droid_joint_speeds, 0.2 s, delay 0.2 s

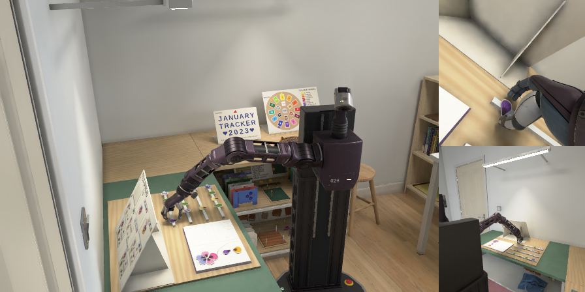R joints 143 67 94 77 -73 -33 -90, 62 -732 838, 6 -1 -100, 14 -99 2, 39, tips 13 13 105, 20 65 105, 6 65 105, -8 34 55, -18 33 49. Torso joints 593. Base. Camera 1602 -649 1819, -92 8 -39, 10 99 -3

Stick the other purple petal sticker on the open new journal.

[-0.01, 0.03, 0.05, -0.02, 0.01, 0.06, 0.00, 0.51, 0.000, 0.000, 0.000, 0.000, 0.000, 0.000, 0.000, 0.000, 0.000, 0.000, 0.000, 0.000, 0.000, 0.000, 0.000, 0.000, 0.000, 0.000, 0.00]
